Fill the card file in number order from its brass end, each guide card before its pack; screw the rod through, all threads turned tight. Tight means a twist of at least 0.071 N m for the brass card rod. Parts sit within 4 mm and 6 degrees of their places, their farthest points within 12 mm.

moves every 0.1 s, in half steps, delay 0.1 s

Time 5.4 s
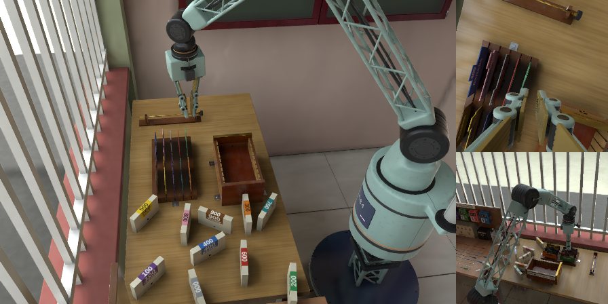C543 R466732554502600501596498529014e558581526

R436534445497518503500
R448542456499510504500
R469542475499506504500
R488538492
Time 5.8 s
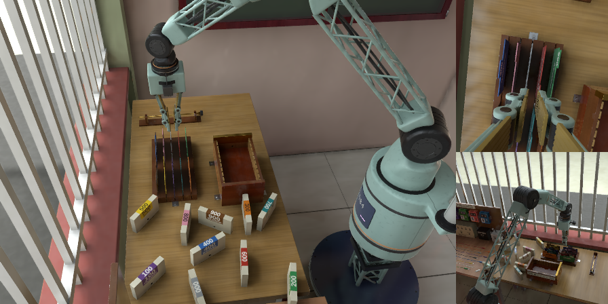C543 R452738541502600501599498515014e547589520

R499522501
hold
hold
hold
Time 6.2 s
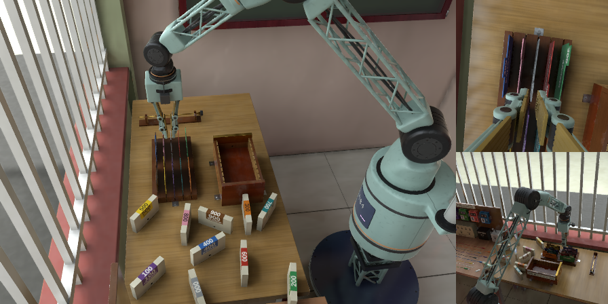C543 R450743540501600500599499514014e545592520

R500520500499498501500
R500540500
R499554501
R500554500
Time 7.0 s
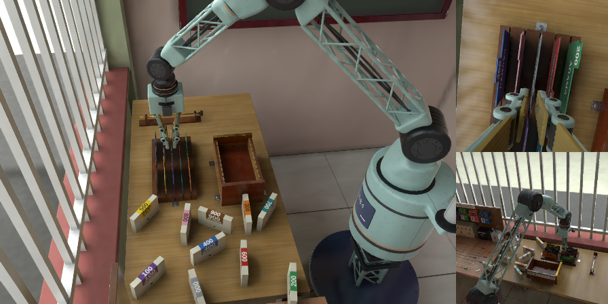C543 R450758540500600500599500515014e539598522

hold
hold
R500500500500500500486
hold
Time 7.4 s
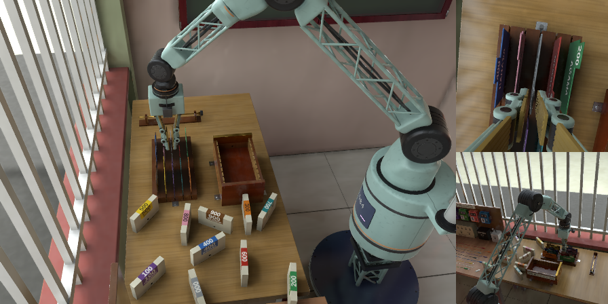C543 R450758540500600500599500515014e539598522

hold
hold
hold
hold
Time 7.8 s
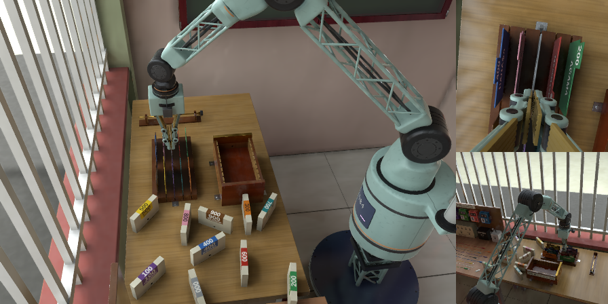C543 R450758540500600500599500515001e539598522

R500496500
R500480500
R500456500
R500428500
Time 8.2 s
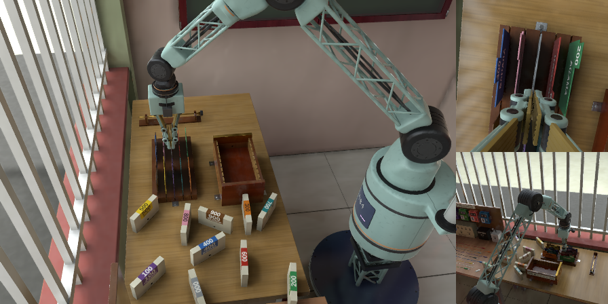C543 R450757540500600500599500515001e540597522

R500406500
R506392500
R513392504499496499500
R539414508500478500500
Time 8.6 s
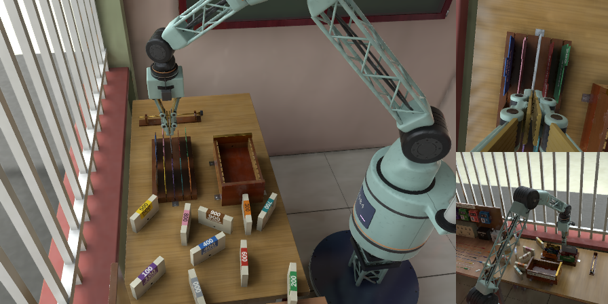C543 R451737540499600500599501515001e548588520

R567442512501458499500
R583470513503446500500
R590490514504442498500
R593502514503440497500
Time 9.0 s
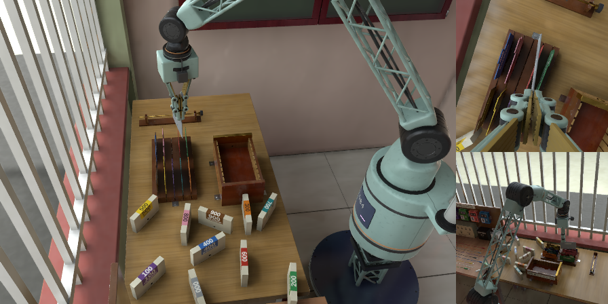C543 R463723542497600501591502541001e563576519

R591502515503438497500
R591500515503438497500
R591500515503440497500
R591500515503440500500
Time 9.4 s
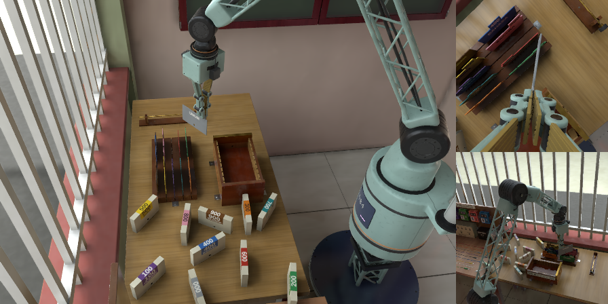C543 R483724545495600502563502578001e577566520

R590502514503440500500
R591502515501440499500
R590506514501440499500
R587514514501444499500
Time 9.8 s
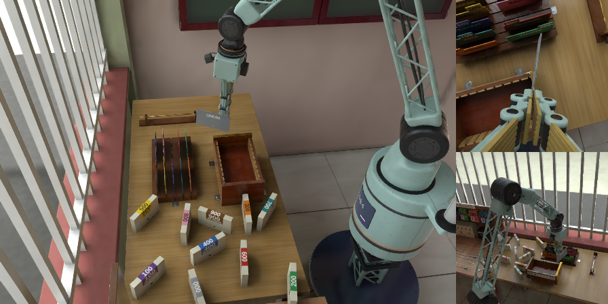C543 R503724549492600501521501598001e592559520

R578522512501452499500
R553532510500472497500
R527532506500488497500
R507524501
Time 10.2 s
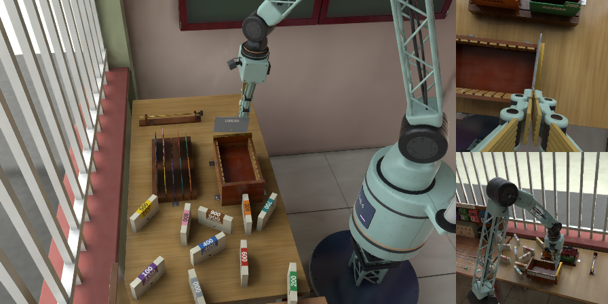C543 R520728551491600498487500599001e599556522

hold
hold
hold
R499508499
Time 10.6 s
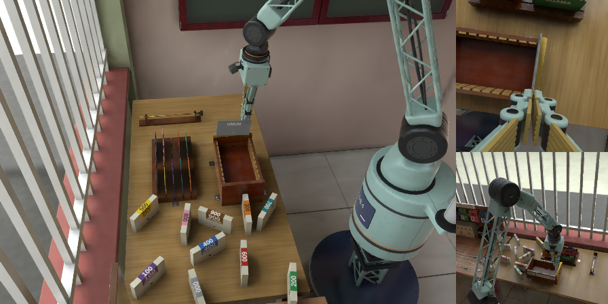C543 R521732551492600498486501599001e597557523

R499518499
R499524499
R503524500
R504526501
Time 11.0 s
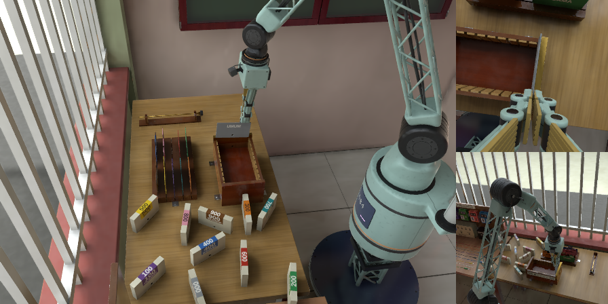C543 R520735551493600498486501599001e595558524

R504528501501500499500
R500526500501500496500
R494522497501500493500
R490522499502500491500
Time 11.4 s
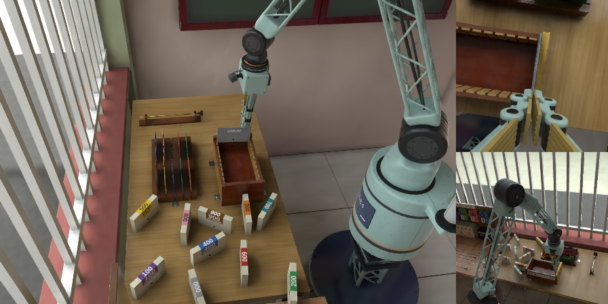C543 R521741551494600499486500599001e590561526

R490524499502500491500
R493528499
R499530499
R500524500
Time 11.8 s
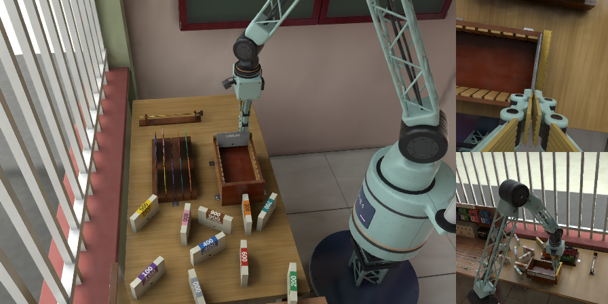C543 R519746551500600500486500599001e583565527

R500514500
hold
R497502500
R499502501500500500500
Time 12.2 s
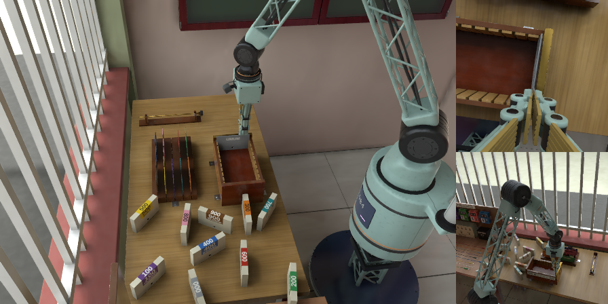C543 R519749551500600500486500599001e580566528

R500502500
hold
R499502499499500501540
R500500500499500501540
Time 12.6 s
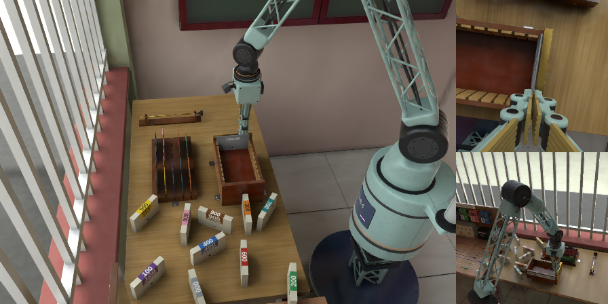C543 R519749551500600500486500599001e580566528

R500500500500500500540
R501498499500500500540
R500494500501500501540
R500480500501500501540
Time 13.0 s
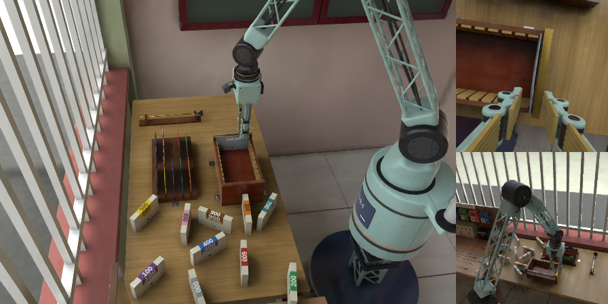C543 R519749551500600499486501599042e580566528

R500464497500500500540
R496450483500500500540
R491448465500500500540
R485466433499498499538
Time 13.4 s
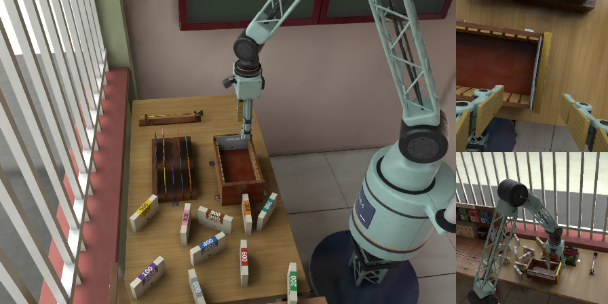C543 R519742550499600500486500599099e586563525

R478492405
R473506389500498500500
R476506387499496501500
R476506387497494500500
